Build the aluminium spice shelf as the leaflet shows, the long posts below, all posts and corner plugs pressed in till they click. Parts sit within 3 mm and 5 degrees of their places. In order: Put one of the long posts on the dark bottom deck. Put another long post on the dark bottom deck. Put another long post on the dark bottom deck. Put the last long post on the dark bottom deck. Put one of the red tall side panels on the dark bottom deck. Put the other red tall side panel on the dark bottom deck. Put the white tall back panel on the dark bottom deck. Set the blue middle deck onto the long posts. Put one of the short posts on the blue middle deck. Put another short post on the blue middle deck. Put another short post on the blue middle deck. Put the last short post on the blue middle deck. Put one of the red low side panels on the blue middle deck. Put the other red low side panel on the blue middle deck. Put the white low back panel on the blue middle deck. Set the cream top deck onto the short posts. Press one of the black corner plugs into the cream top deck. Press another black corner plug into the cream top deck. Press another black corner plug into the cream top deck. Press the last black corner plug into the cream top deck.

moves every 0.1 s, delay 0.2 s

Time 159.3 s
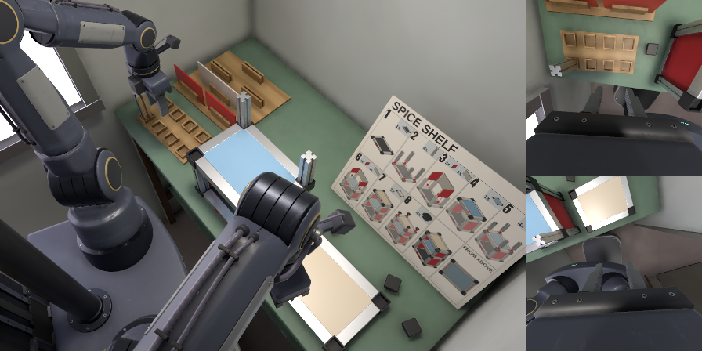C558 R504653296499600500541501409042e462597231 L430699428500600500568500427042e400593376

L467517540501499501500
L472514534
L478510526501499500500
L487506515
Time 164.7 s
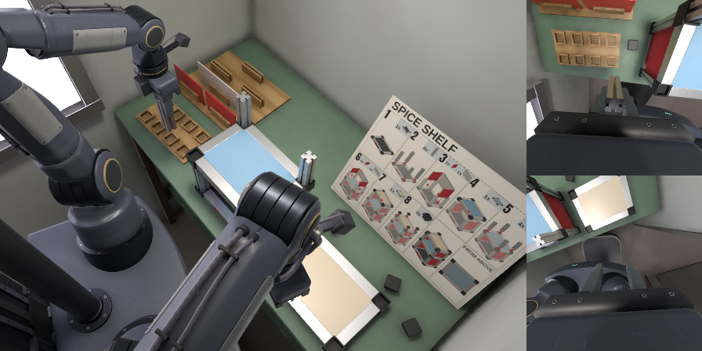C558 R504653296500600500541500409042e462597231 L445684408500600501567501425025e397591355

L529484463499501499500e498501495
L524494470499501499500e501500500
L517502479
L509506488
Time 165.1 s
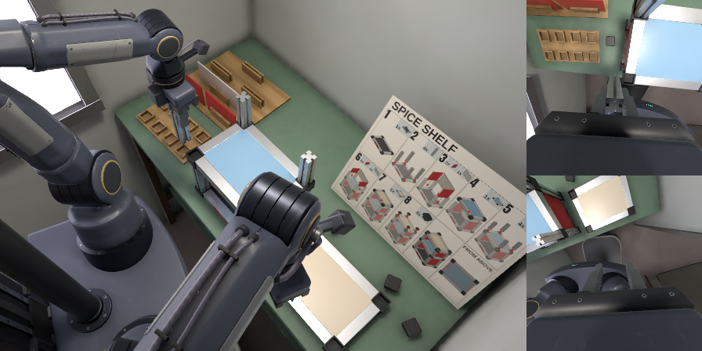C558 R504653296500600500541500409042e462597231 L457676392499600501565501424025e395591352

L503505496
hold
hold
hold
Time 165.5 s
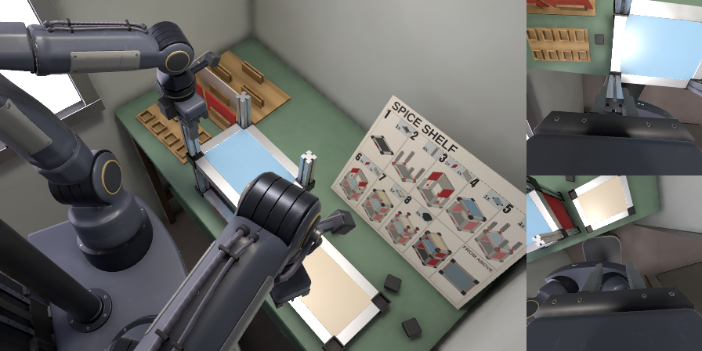C558 R504653296500600500541500409042e462597231 L460678388500600500565500424025e396591354

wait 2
L499500500
hold
L500503500
L500506499
L500509499
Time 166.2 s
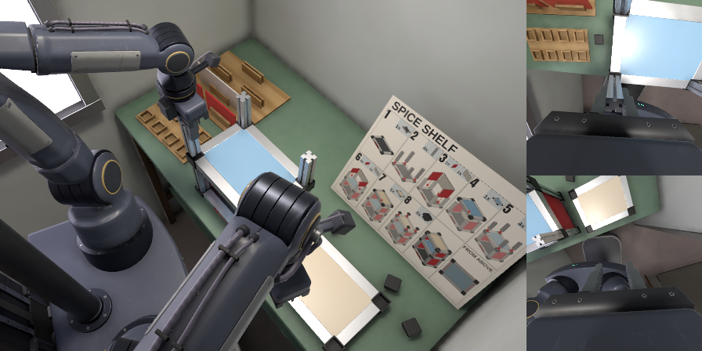C558 R504653296500600500541500409042e462597231 L460679388500600500565500424025e396591354

L500509500
L499509500
L499508500
hold
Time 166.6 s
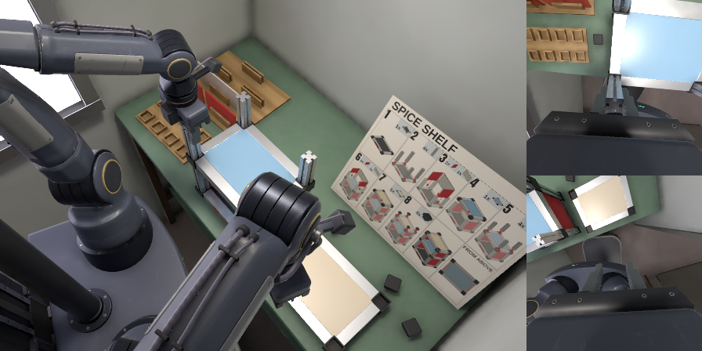C558 R504653296500600500541500409042e462597231 L460683388500600500565500424025e397591357

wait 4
L499501500
hold
hold
L499505500
L499509500
L499512500
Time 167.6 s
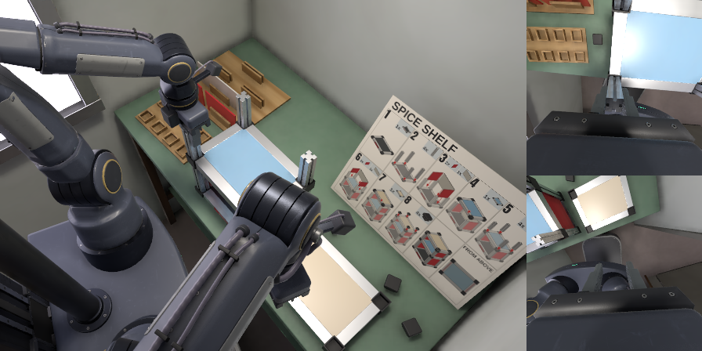C558 R504653296500600500541501409042e462597231 L460684388500600500565500424025e397591358

L499513500
hold
hold
L499509500
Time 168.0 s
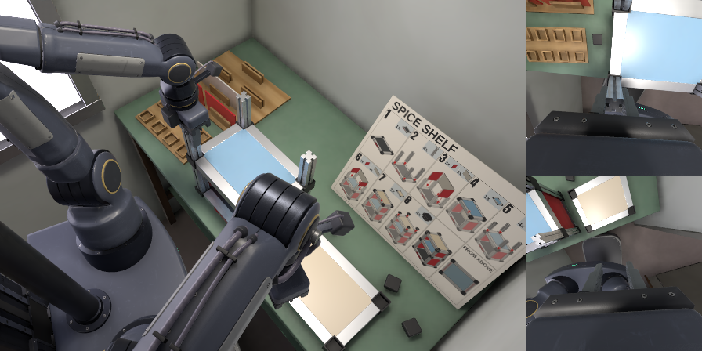C558 R504653296500600500541501409042e462597231 L460684388500600500565500424025e397591359

L499505500
hold
L499504500
hold
hold
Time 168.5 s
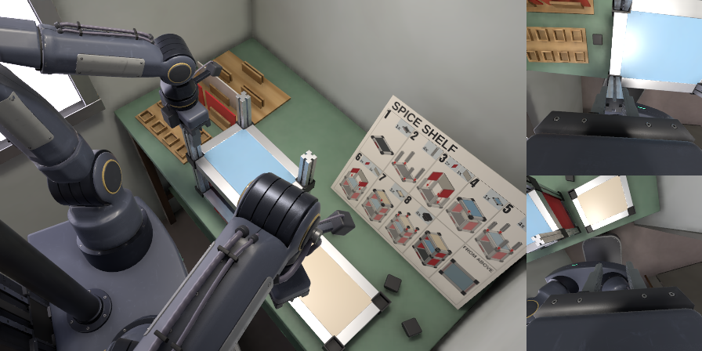C558 R504653296500600500541501409042e462597231 L460684388500600500565500424025e397591358

L499505500500500500517
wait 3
L499502500
hold
L499495500
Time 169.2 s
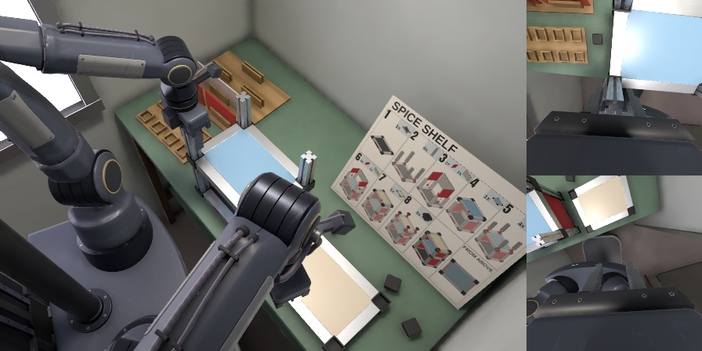C558 R504653296499600500541500409042e462597231 L460685388500600500565500424042e397591359

L499488500
L500478501
L500469502500498500500e497501484
L501468507500494500500e501500487
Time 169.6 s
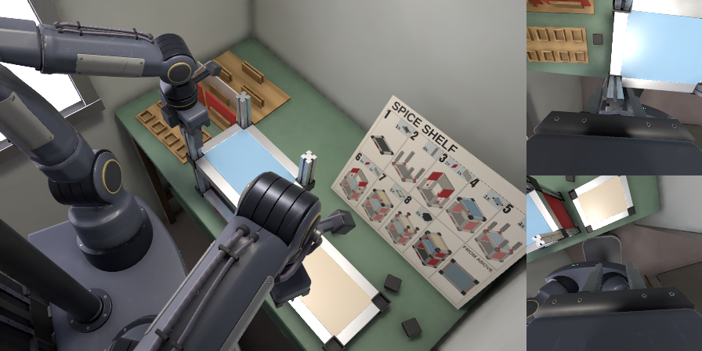C558 R504653296499600500541500409042e462597231 L460682388500600500565500424042e396591356

L502475513500489500500e505499496
L503487519500484500500e509498506
L504498522500482500500e511498513
L504507523500481500500e512499518
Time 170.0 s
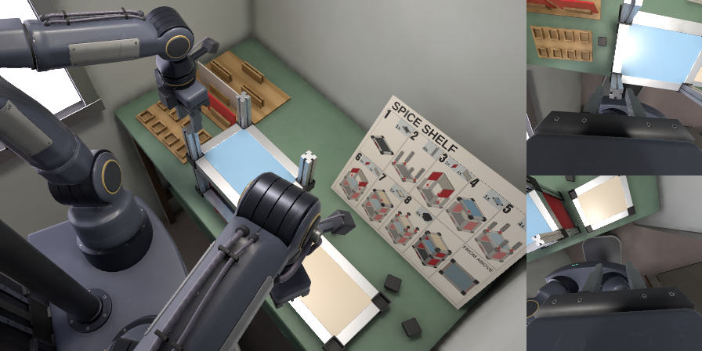C558 R504653296499600500541500409042e462597231 L461670392500600500573500432042e397591353

L504513523500481500500e511499522
L504516523500481500500
L504516523500481500500
L504517523500481500500
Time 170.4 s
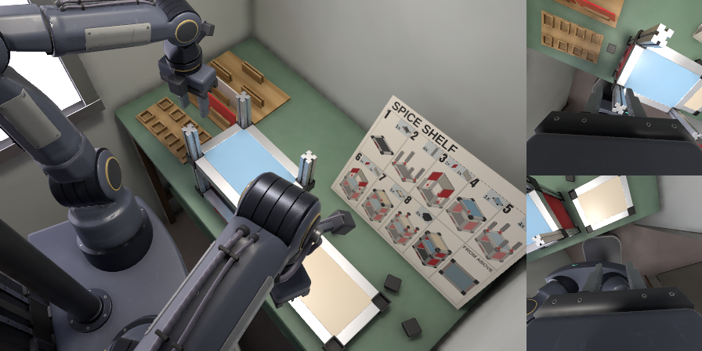C558 R504653296500600500541501409042e462597231 L463674402500600500589500455042e402590363

L503517523501481500500
L503516523501482500500
L504515523500481499500
L505516523500481499500
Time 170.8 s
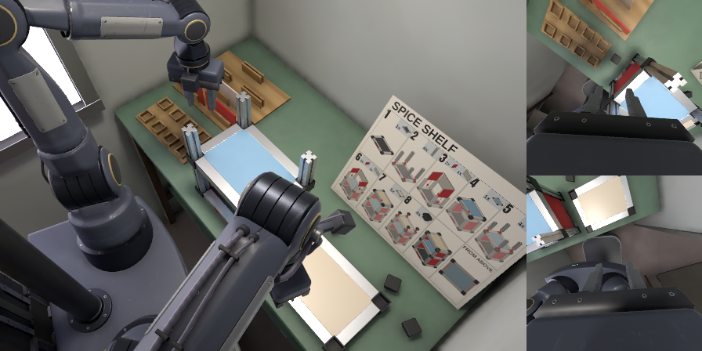C558 R504653296500600500541501409042e462597231 L465681412499600500598501481042e399595383

L505517522501481500500
L504517521501481500500
L504516522501481500500
L504516522500481500500
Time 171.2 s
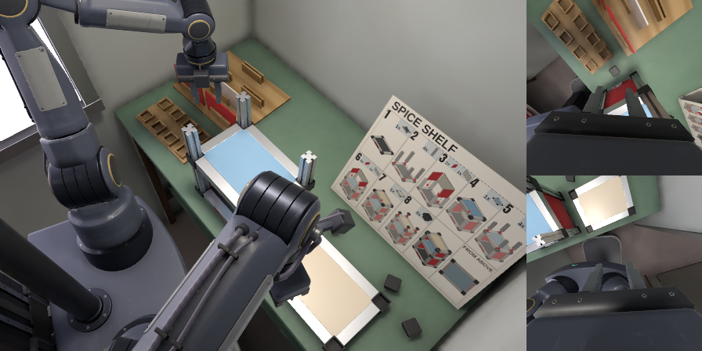C558 R504653296500600500541500409042e462597231 L467688422499600500600501509042e397604402

L504516522500481499500e504515521
L503516522501481499500e504515519
L503516522501481500500
L504519522500482500500
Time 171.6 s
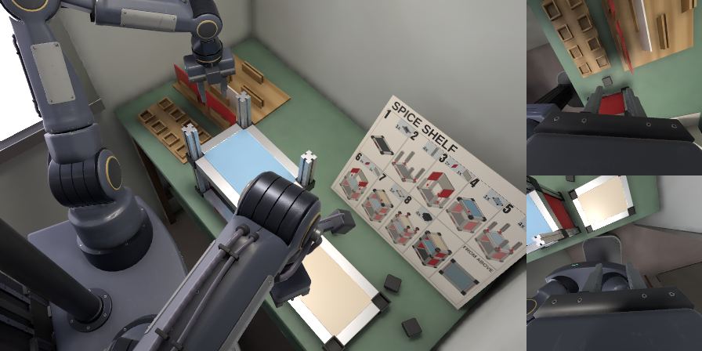C558 R504653296500600500541500409042e462597231 L470696432500600500593500537042e399611412

L504525521500483500500
L503529518501485500500
L502531514501488500500
L501525509501491499500e504515513
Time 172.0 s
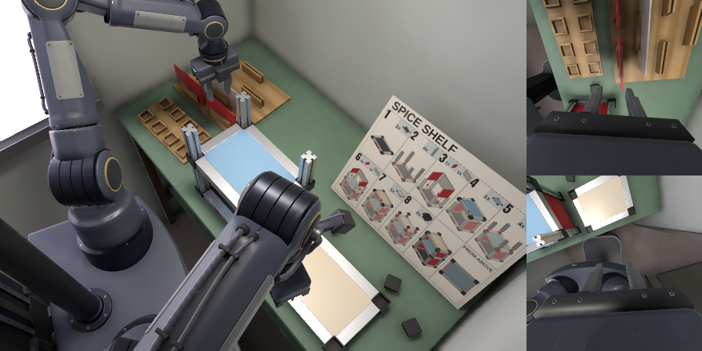C558 R504653296500600500541500409042e462597231 L471705441499600499580501560042e404618419

L500515505
L500506502500498500500
L500501499500499500500
hold
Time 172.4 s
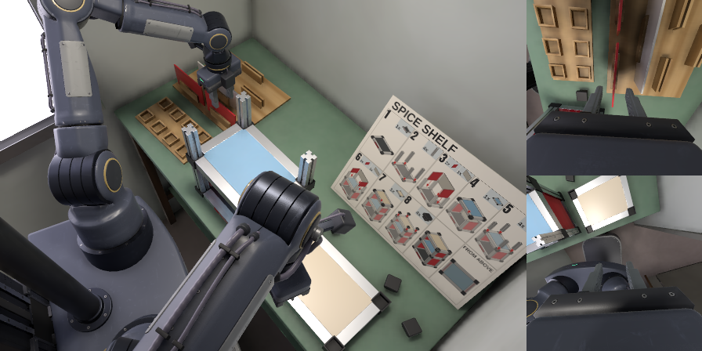C558 R504653296500600500541500409042e462597231 L472715445500600500573500568042e405622423

L499499499
hold
hold
hold
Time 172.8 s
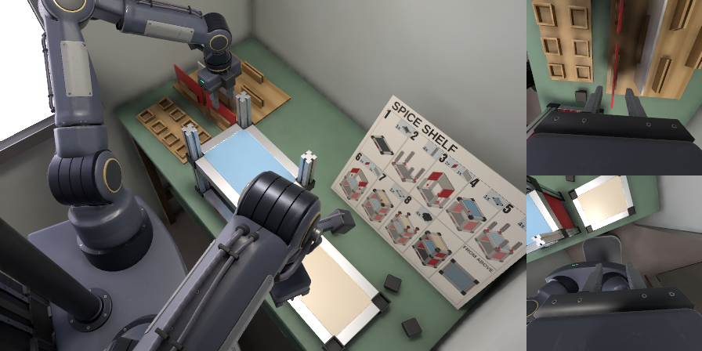C558 R504653296499600500541500409042e462597231 L472715445500600500573500569042e405622423

hold
hold
L499498498
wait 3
L499506499500500500484
L498514498
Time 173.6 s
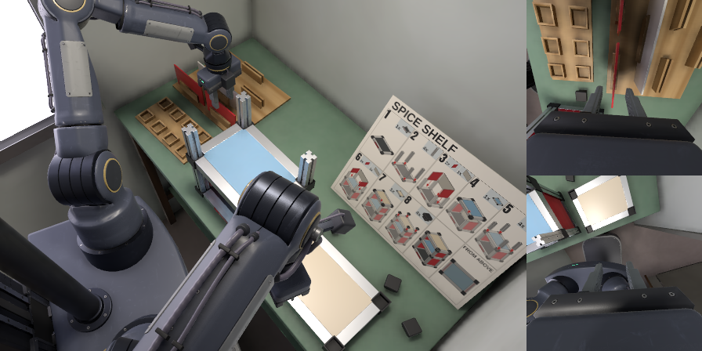C558 R504653296499600500541500409042e462597231 L472715445500600500573500569042e405622423

L498522498
L499526498
L500522499
L499515499
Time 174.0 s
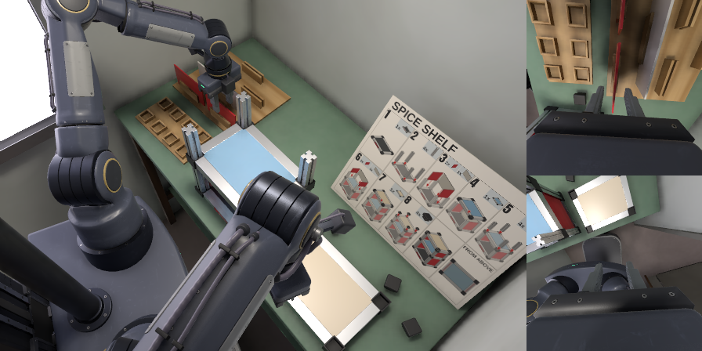C558 R504653296500600500541500409042e462597231 L472722444500600500573500569026e407626426

L499507499
hold
hold
hold
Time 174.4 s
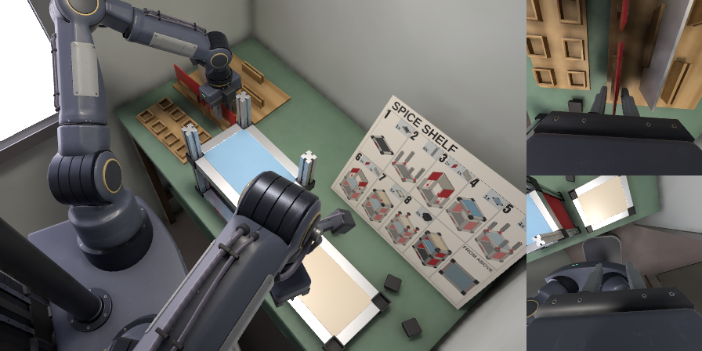C558 R504653296500600500541500409042e462597231 L472728444500600500573500569026e408628427

L499499499500500500474
hold
hold
hold
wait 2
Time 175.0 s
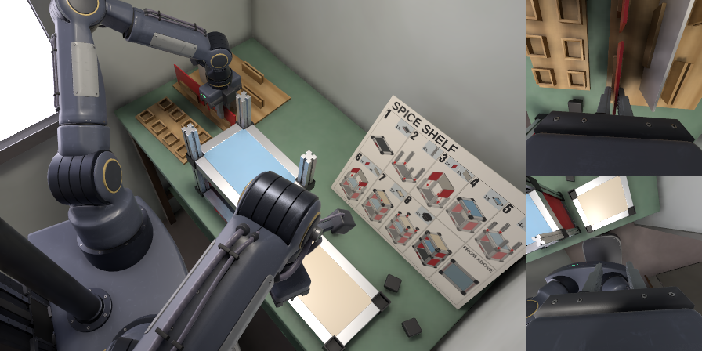C558 R504653296499600500541500409042e462597231 L472728444500600500573500569004e408628427

L500499499
hold
L500496499e497500500
L499491499e496498498
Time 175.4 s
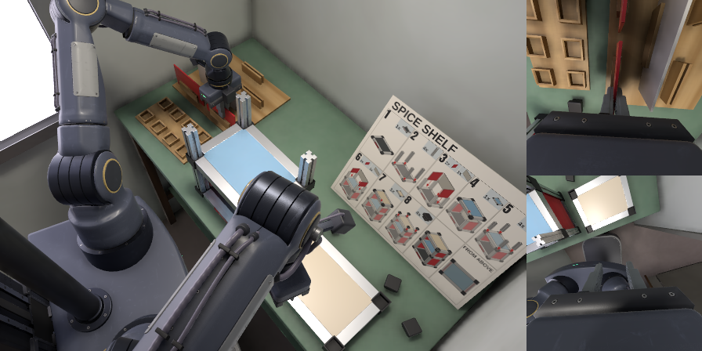C558 R504653296500600500541500409042e462597231 L472728444500600500573501569003e408628427

L499482499e496492494
L500472499e495486490
L500464497501501500500e494482487
L501458494500503500500e494480484
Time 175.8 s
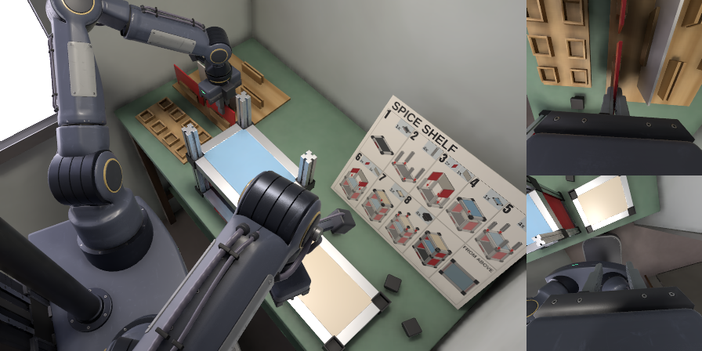C558 R504653296500600500541500409042e462598231 L472721444500600500573500569003e406625425

L503453491500504500500e495479482
L505450488500506500500e496480481
L505448486500507500500e497480480
L505447485500508500500e498481480
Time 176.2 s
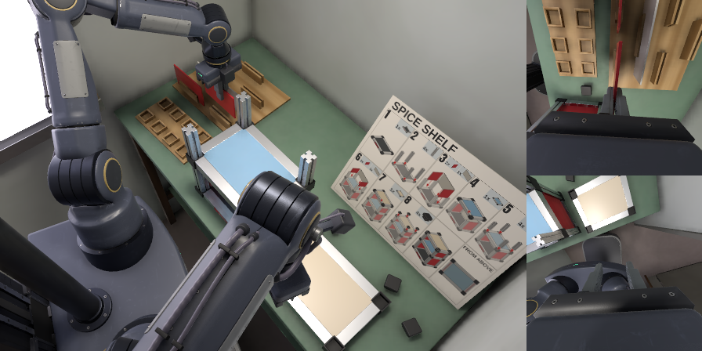C558 R504653296499600500541500409042e462597231 L473702441500600500577500564003e403616418

L505447484500508500500e499483481
L505449485500507500500e500486483
L505448485500507500500e501488485
L505449485500508501500
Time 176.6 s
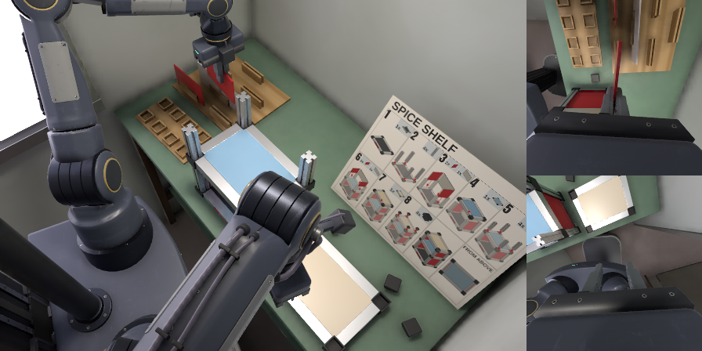C558 R504653296499600500541500409042e462597231 L476680435500600501583499556003e402608409

L506454482500509501500
L508461477500511500500
L509473472500514500500
L512484468500517500500
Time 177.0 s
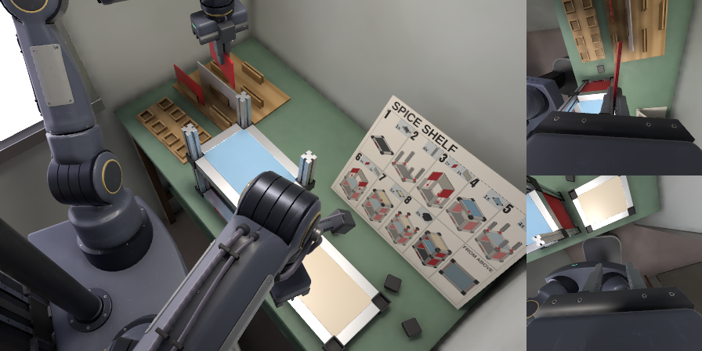C558 R504653296499600500541500409042e462597231 L478661427500600501590500544003e404604404

L513494466499518500500e507503505
L513499465499518500500e508504507
L513500465500518500500e510504506
L513499463500519500500e512504506
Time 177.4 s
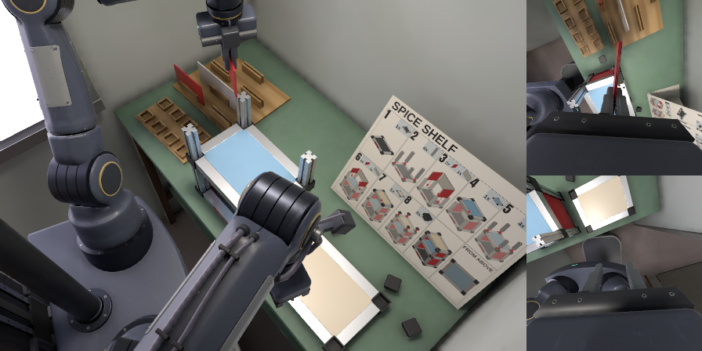C558 R504653296499600500541500409042e462597231 L484657414500600500598500520003e406605405

L513499464500519500500e514505507
L513500465500518500500e517505508
L513500465500518500500e519506508
L513499465499518499500e521506507
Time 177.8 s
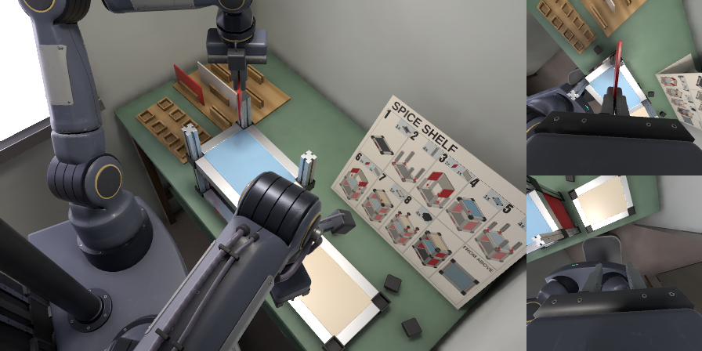C558 R504653296500600500541500409042e462597231 L490657398499600501600501492003e413607407

L513499464499518500500e524507506
L513500464500518500500e527507504
L513500465500519500500e528507502
L513499465500519500500e529507500
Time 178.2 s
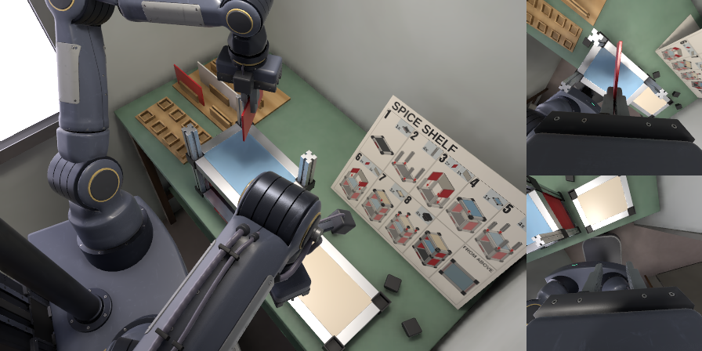C558 R504653296500600500541500409042e462597231 L496657383499600500594501465003e423609410

L513499464500519499500e531508498
L513500464500518499500e532508496
L513501465500518500500
L512501467499517500500
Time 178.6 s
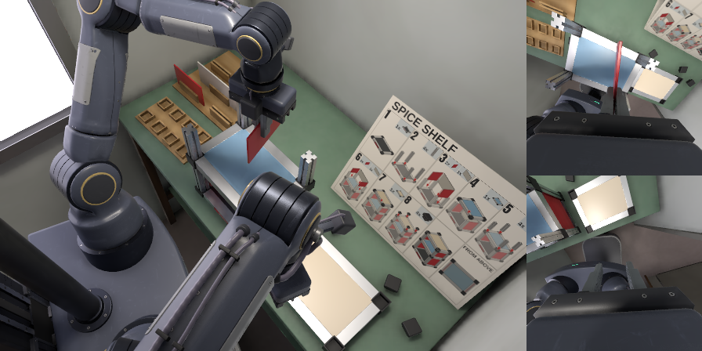C558 R504653296500600500541500409042e462598231 L501657368500600501581500441003e436613409

L511503471499515500500
L508506478500512500500
L504507487500507499500
L501506495
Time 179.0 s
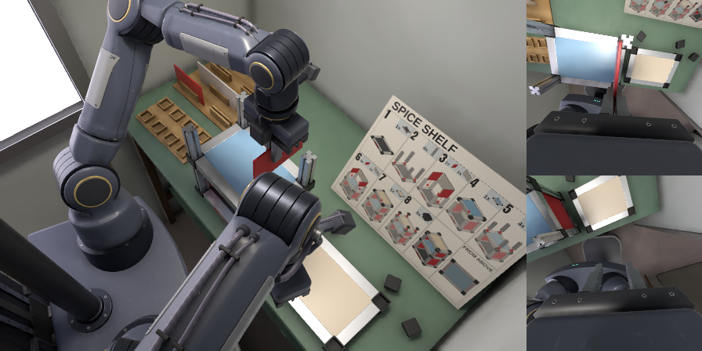C558 R504653296500600500541500409042e462597231 L506659356499600500566501425003e448615405

L499503499
L499501500500500500500
hold
hold
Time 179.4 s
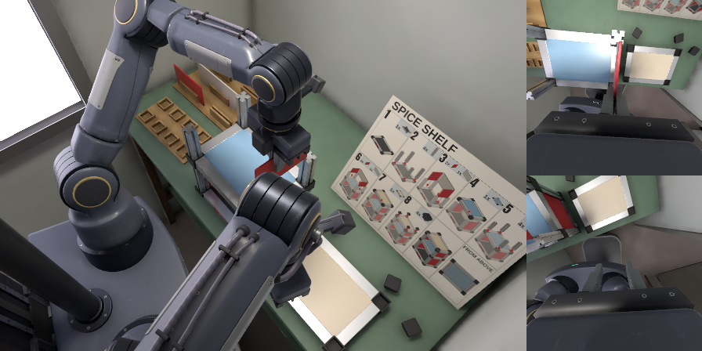C558 R504653296499600500541500409042e462597231 L507661355500600500564500423003e448615405

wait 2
L498500500
Le502503502
hold
L499499501
hold
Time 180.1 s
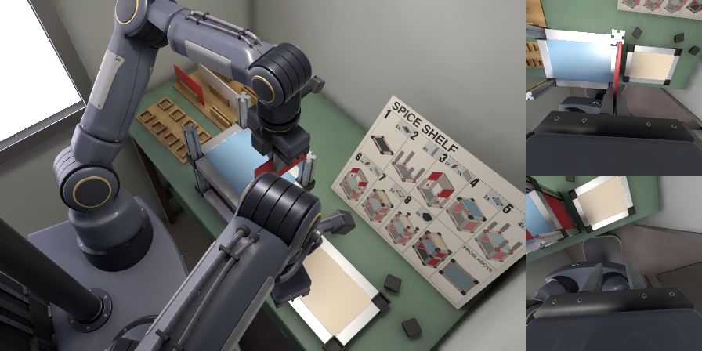C558 R504653296499600500541500409042e462597231 L507661355500600500564500423003e449616406

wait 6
L499501499
L500503499
L500504500
L499504500
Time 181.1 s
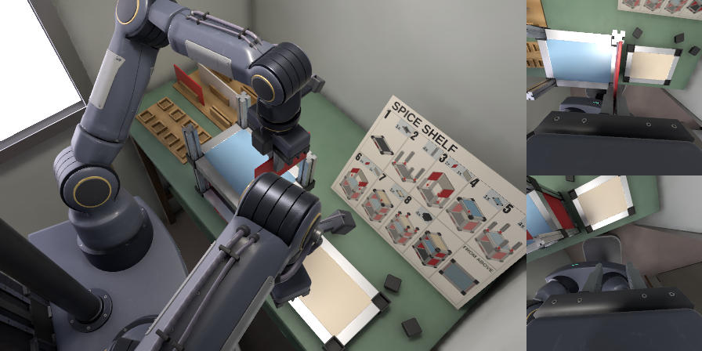C558 R504653296499600500541500409042e462597231 L507662355500600500564500423003e449616406

L499505500
L499506500
hold
hold
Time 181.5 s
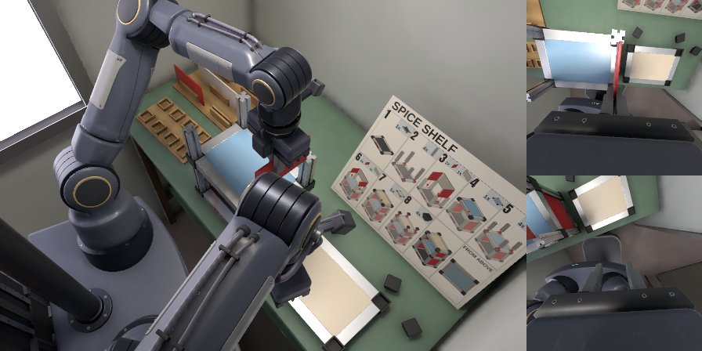C558 R504653296499600500541500409042e462597231 L507664355500600500564500423003e449617406

hold
L499506500
L499514500
L499523500
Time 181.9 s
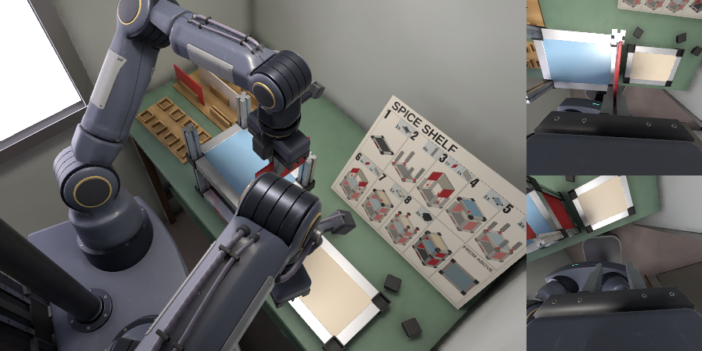C558 R504653296499600500541500409042e462597231 L507665355500600500564500423003e449617406

L498529499e505510507
L498532499e506512508
L499531500e506511507
L499524500
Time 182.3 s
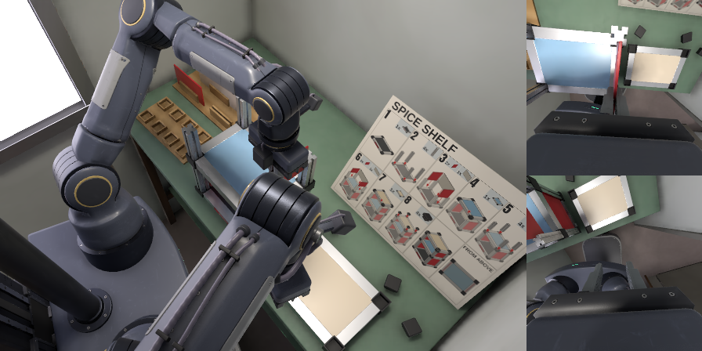C558 R504653296499600500541501409042e462598231 L507676355500600500564500423003e450621409

L499518500
L499511500
L499506500
hold
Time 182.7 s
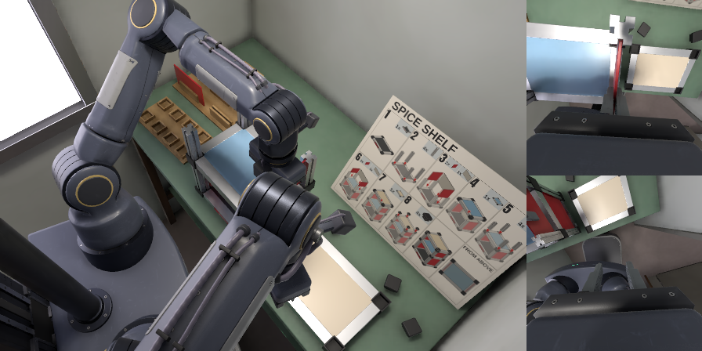C558 R504653296499600500541500409042e462597231 L507686355500600500564500423003e452623411

hold
L499500500500500500523
hold
hold
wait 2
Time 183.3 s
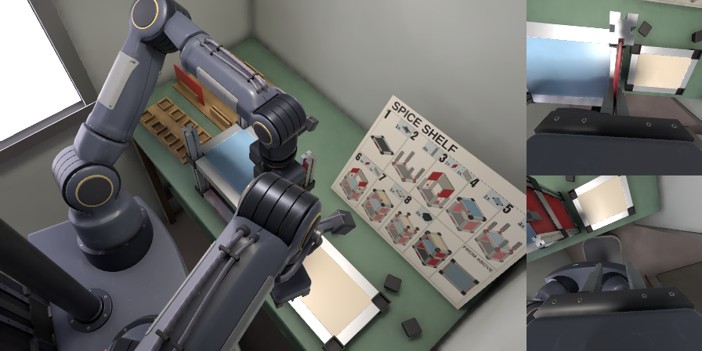C558 R504653296499600500541501409042e462597231 L507687355500600500564500423008e452623411

hold
L499498499
L499492499
L499484500
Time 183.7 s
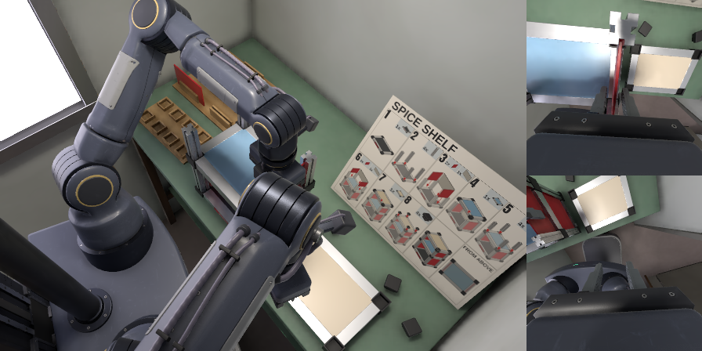C558 R504653296499600500541500409042e462597231 L507687355500600500564500423026e452623411

L496474504500498500500e492493499
L493468511500496500500
L487472523500491500500
L481480534500486500500
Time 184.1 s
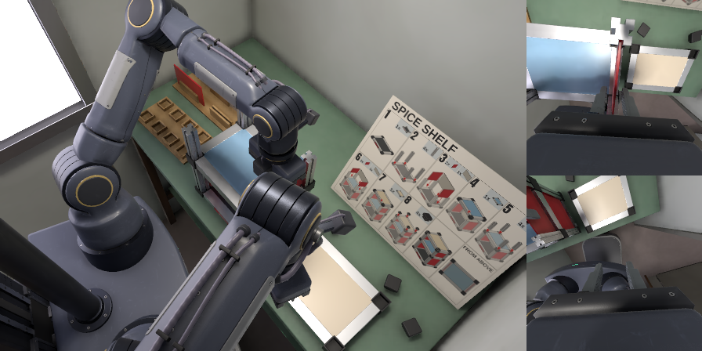C558 R504653296499600500541501409042e462597231 L506679356500600500565500424026e448620410

L477489541500483500500e456489510
L475494545500482500500e453490509
L475496545500482500500e454490503
L474496546501481501500e453489498
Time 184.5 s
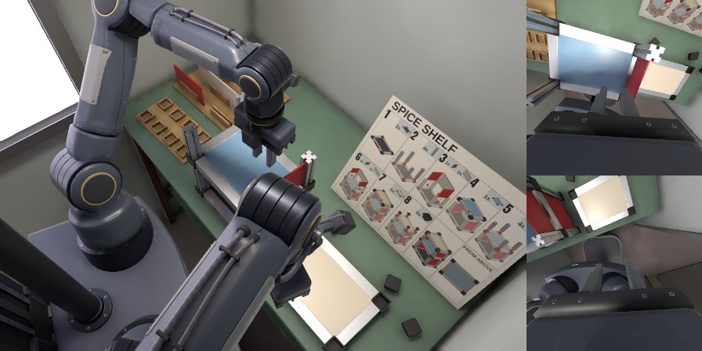C558 R504653296499600500541501409042e462597231 L498671371500600500579500439026e430615414

L474496546501481501500e457489493
L474496546500481500500e459488489
L475497546500481500500e463489486
L474498546500481500500e469490485
